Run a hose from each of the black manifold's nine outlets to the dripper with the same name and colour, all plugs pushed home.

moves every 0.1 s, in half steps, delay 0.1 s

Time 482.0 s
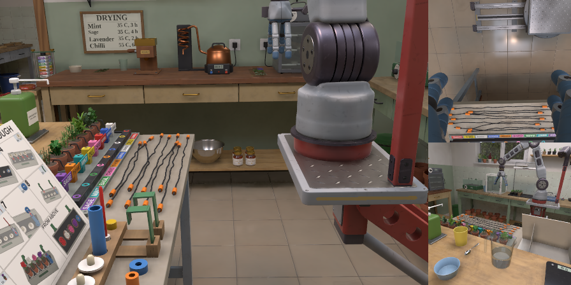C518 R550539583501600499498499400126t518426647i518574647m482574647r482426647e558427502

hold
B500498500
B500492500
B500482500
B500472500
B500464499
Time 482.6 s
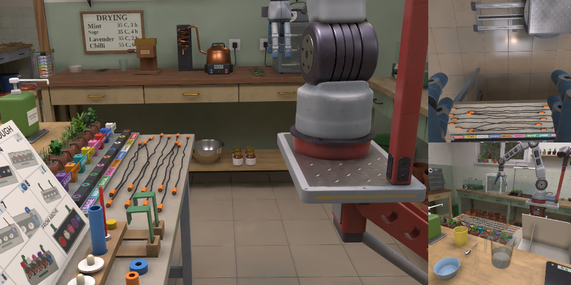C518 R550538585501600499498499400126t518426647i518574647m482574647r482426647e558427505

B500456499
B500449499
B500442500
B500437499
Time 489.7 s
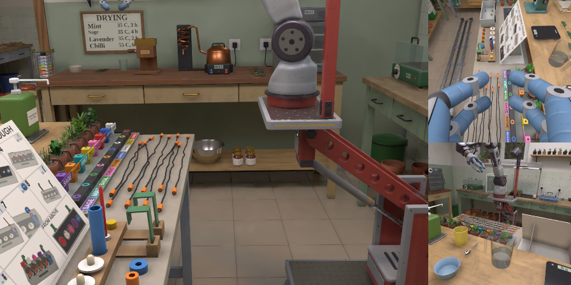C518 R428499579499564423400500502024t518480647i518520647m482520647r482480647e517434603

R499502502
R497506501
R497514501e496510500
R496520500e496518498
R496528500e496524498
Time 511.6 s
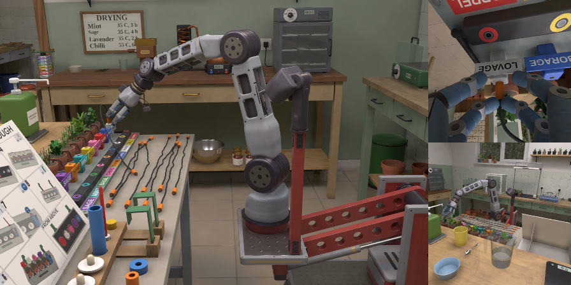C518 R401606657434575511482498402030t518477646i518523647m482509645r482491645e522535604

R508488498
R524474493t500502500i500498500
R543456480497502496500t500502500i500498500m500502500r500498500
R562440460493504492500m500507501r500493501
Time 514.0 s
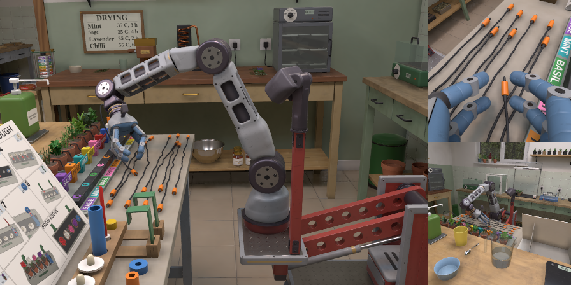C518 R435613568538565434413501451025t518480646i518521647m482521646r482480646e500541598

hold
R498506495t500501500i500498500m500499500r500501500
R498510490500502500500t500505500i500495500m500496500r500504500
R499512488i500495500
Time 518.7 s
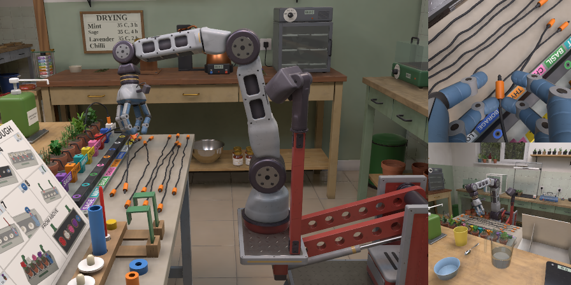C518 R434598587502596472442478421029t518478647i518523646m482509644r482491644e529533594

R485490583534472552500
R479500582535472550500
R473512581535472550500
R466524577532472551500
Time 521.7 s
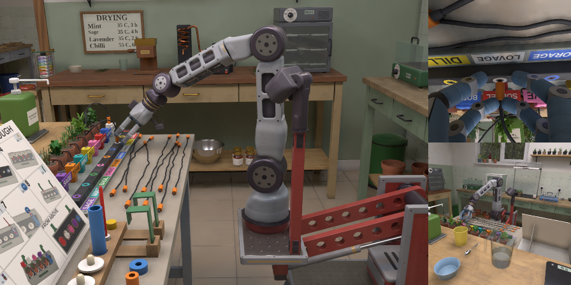C518 R417614619432573504493500400029t518478647i518523646m482509643r482492643e543532592

R498530499
hold
hold
R501510498
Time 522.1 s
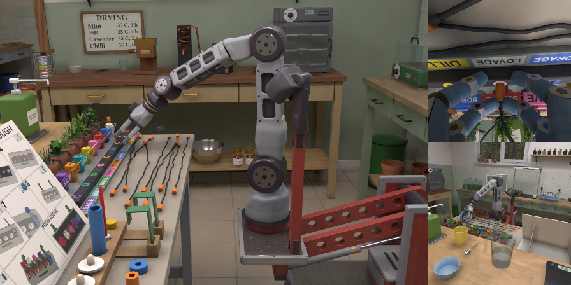C518 R416615619431572505493500400029t518478647i518523646m482510643r482492643e543532592

R501496498
R500494500
hold
hold
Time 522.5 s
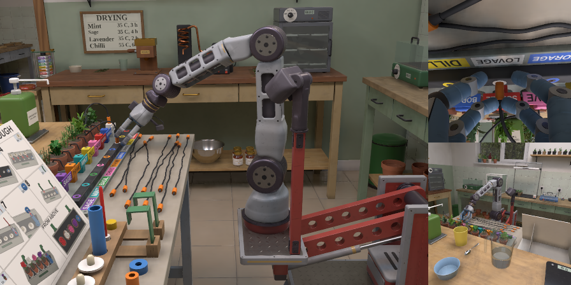C518 R417615619433574504493499400029t518478647i518523646m482509644r482491644e543532592

Rt500502500i500498500m500511503r500490503
Rm500515504r500484504
Rm500517504r500482504
Rm500509502r500490502
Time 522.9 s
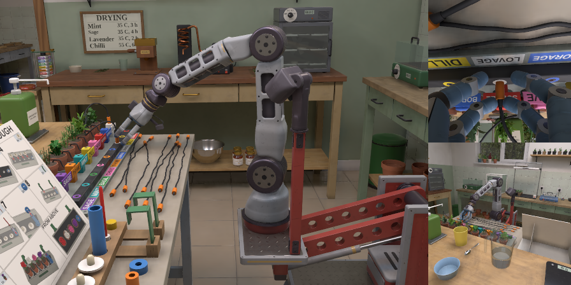C518 R417615619433574504493500400027t518479647i518522646m482515645r482486645e543532592

R503498499m500501500r500499500
R505496498m500497499r500503499
R509492500
R513486500504496497500
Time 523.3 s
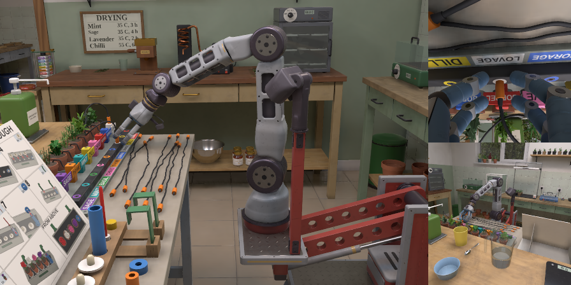C518 R417614619433574504493499400025t518479647i518521646m482523647r482477647e543532592

R520480501509490491500r500501500
R523478503518480483500
R523478508528472477500
R524476510536464471500
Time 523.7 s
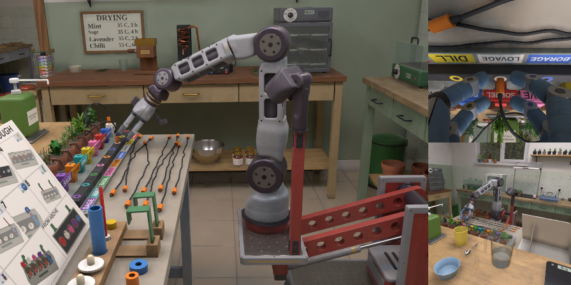C518 R421611619437577504500506400025t518479647i518521646m482521647r482479647e546532591

R526478511541460465500
R527480512543458462500
R526484511545458463500
R525488513544456464500
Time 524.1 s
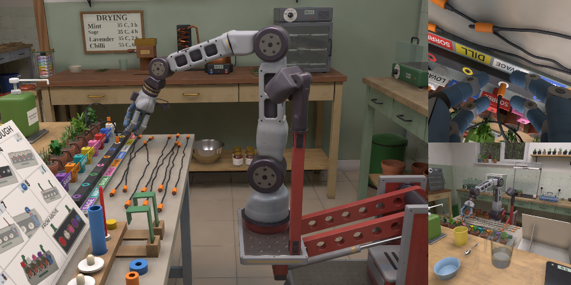C518 R427606622456589513535531411025t518479647i518521646m482521647r482479647e545532591

R523494512542456463500
R523498512542458463500
R519500510544458464500
R518506509544458464500
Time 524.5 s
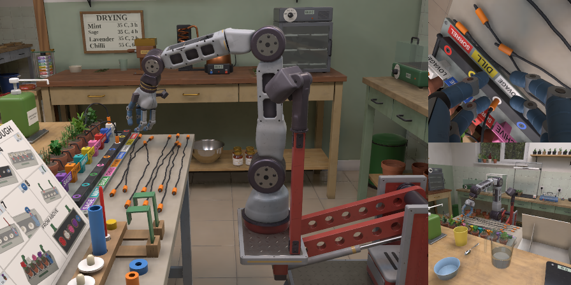C518 R432605624470592527564540434025t518479647i518521646m482521647r482479647e543532592

R516510508545456463500
R514514508545456463500
R513516505542458463500
R510520503542458463500
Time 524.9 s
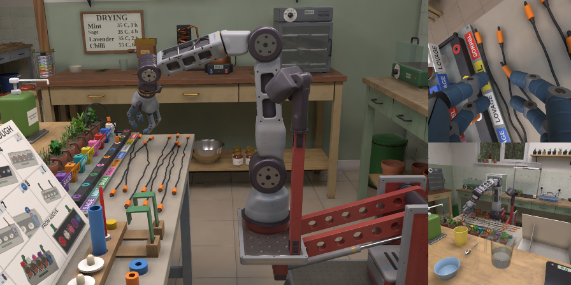C518 R436606627481586547589536470025t518479647i518521646m482521647r482479647e540532592

R508524502542458463500
R504526500540460467500
R503526499537464470500
R501522498530470477500
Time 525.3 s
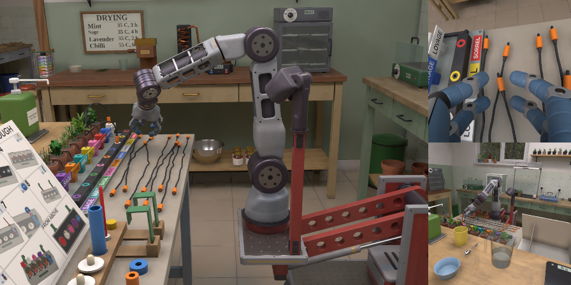C518 R437610628485574566599515506025t518479647i518521646m482521647r482479647e536532591

R499518497523478483500
R499510497512488490500
hold
hold
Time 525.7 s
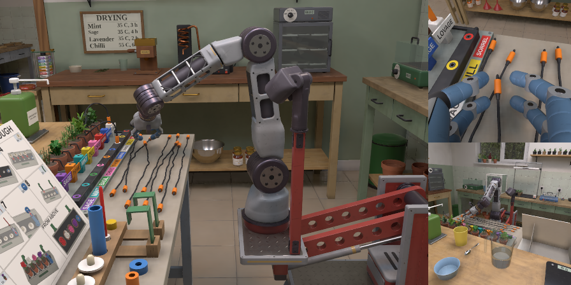C518 R437614628482564575597500523025t518479647i518521646m482521647r482479647e533533591

R497504505t500502500i500499500m500498500r500502500
R494506511t500505500i500495500m500495500r500505500
R494508515t500505500r500505500
R495508513t500504500i500495500m500495500r500505500
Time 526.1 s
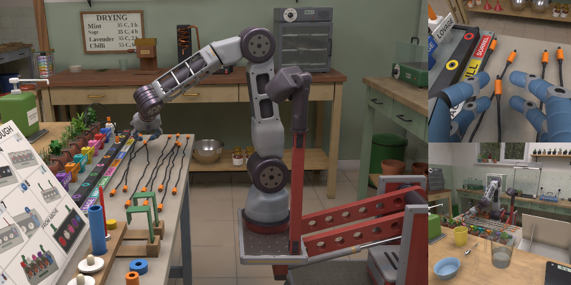C518 R437614629482564574597500523023t518481647i518520646m482520647r482481647e533533591

R494510511499498502500t500504498i500495498m500495498r500506498
R495510509t500511496i500485494m500484494r500516494
R498508508t500501500i500499500m500499500r500502500
R497508505t500505499i500493498m500493498r500507498
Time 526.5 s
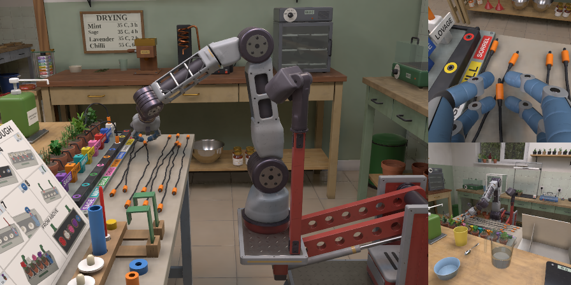C518 R436616631481564574597501524008t518488645i518512645m482512645r482489645e532533591

R497514505t500494502i500507503m500507503r500492503
R498520504i500505502r500494502
R500520504
R499516502t500498501
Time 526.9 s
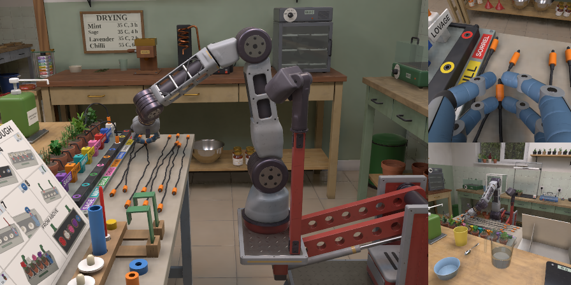C518 R435619632481564574597501524010t518486646i518513646m482513646r482487646e529533591

R499510502
hold
hold
hold
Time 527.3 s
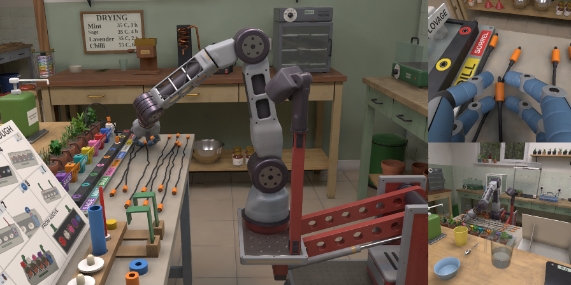C518 R435621633481564574597501524013t518485647i518514646m482514646r482486647e529533591

R502498496
R503496495
hold
hold
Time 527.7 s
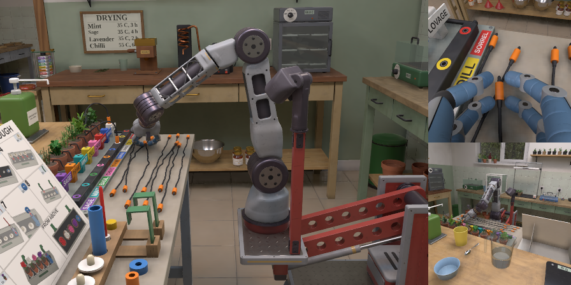C518 R435621632481564574597501524013t518485647i518514646m482514646r482486647e529533591

hold
Rt500492500i500509500m500481491r500518491
Rm500480491r500520491
Rm500482491r500518491
Rm500482489r500518489
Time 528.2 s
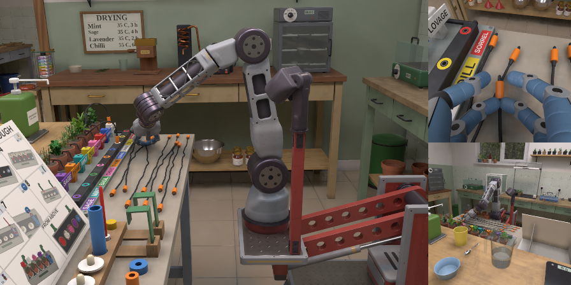C518 R435620632481564574597501524024t518480647i518520646m482506643r482494643e529533591

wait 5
Rm500490495r500510495
Rm500499500r500501500
Rt500499500i500501500m500501500r500499500
Rt500499500i500501500
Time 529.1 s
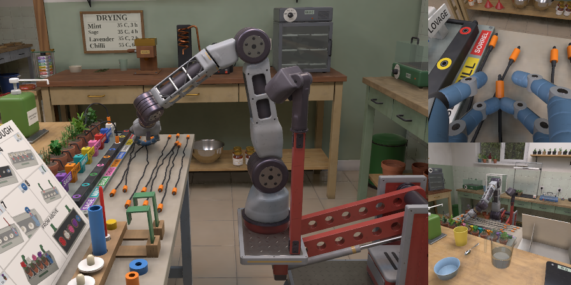C518 R435620632481564574597501524030t518477647i518523646m482506643r482494643e529533591

R501494498t500501500i500499500m500505501r500495501
R500486496t500502500m500511502r500490502
R503472490t500503500i500497500m500512503r500488503
R503460486
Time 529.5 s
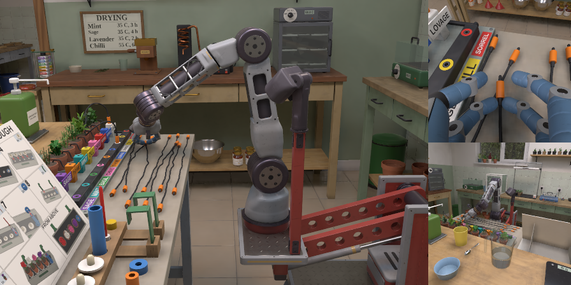C518 R435619631481564574597501524029t518478647i518523646m482513644r482488644e530533591

R504458484t500501500
R503472486m500503501
R503488490
R500496496501500498500r500499500
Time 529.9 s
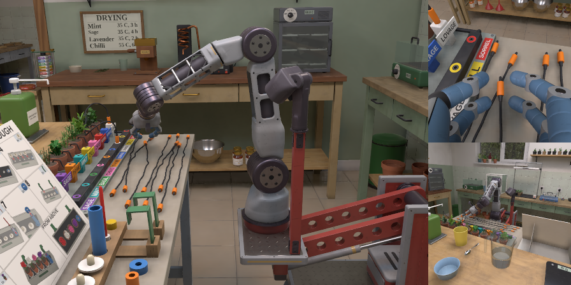C518 R436612628481565574597501524025t518480647i518521646m482520646r482481646e534532591

hold
hold
hold
R501508507500500509500t500504500i500497500m500497500r500503500
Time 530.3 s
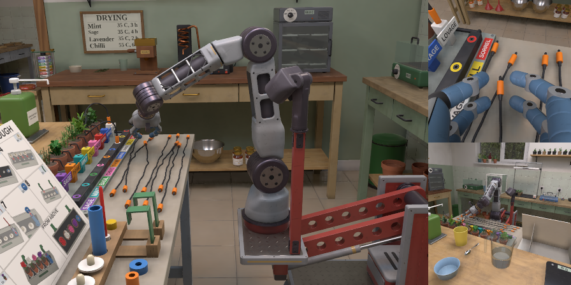C518 R436612628481564574597500524025t518480647i518521646m482520647r482480646e534532591

R501516514499502515500t500505500i500496500m500495500r500504500
R503520520499502520500t500505500i500496500
R501520519499502520500t500504500i500496500m500495500r500504500
R501520519498502521500i500496500r500504500
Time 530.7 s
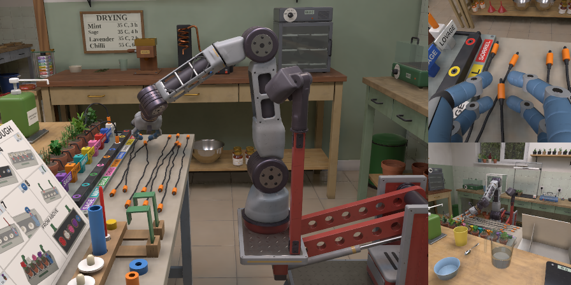C518 R436615631476563574597510523017t518484647i518517646m482516647r482483646e535532591

R500520518498502521500t500508497i500490496m500489496r500510496
R500520518499502520500t500501500i500499500m500499500r500501500
R501520516501502516500t500502499i500498499m500497499r500502499
R501518512502500501500t500497501i500502502m500504502r500497502
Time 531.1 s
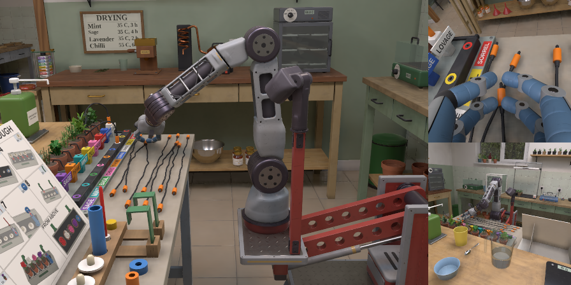C518 R436619635468560574595524522006t518489646i518512645m482510645r482489645e537532591

R502512505505500487500t500498501
R508504502500500496500i500501501
R519500503498500512500r500499501
R526494507496500516500
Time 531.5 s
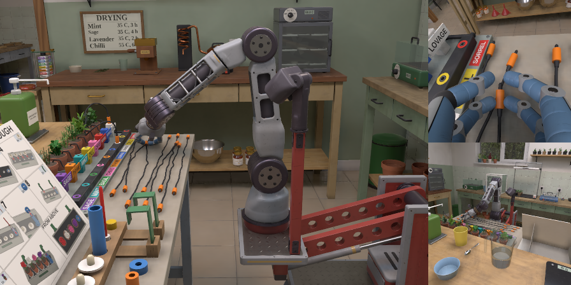C518 R437620636469559574595523522010t518487647i518513646m482513647r482487646e535532591

R522496505
R514490503
R503488499501500498500
R492488494503500486500
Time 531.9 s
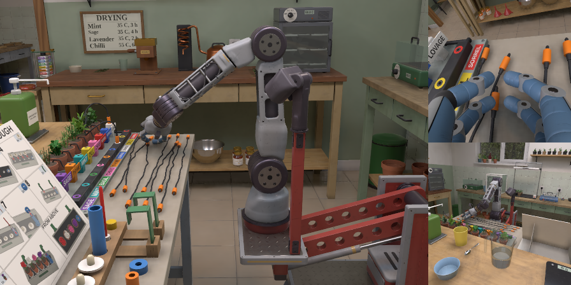C518 R441619637466558574594528521010t518487647i518513646m482513647r482486647e542532592

R484492487507500470500
R481494481509500462500
R481494481508500464500
R489496487506500476500
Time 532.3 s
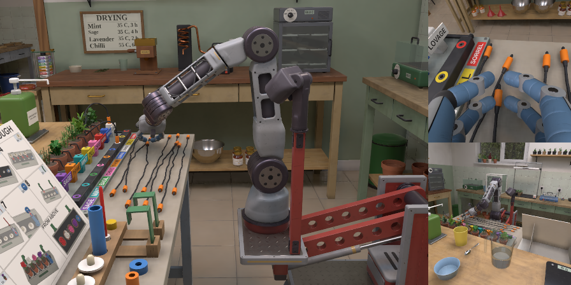C518 R438617633479561577597505522010t518487647i518513646m482513647r482486647e533533591

hold
R500500500
hold
hold
R499502497494512499500
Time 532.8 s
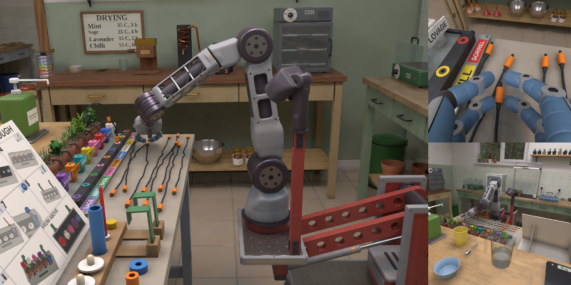C518 R437617633482560578597500522010t518487647i518513646m482513647r482486647e531533591

R497508496489522499500
R498516499492518498500
R500522504
R500520504500502500500
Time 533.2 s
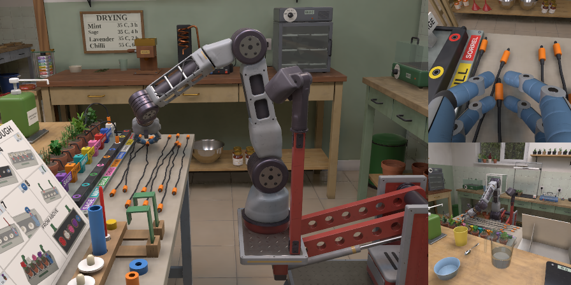C518 R437620633491564576599500512010t518487647i518513646m482513647r482486647e526533591

R498516504
hold
R500504500
hold
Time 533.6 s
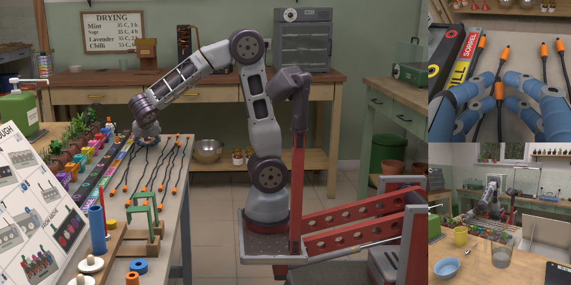C518 R437621633491564576599501512010t518487647i518513646m482513647r482487647e525534590

hold
Rt500490500i500510501m500483492r500517492
Ri500510500m500482491r500518491
Rt500492500r500518491
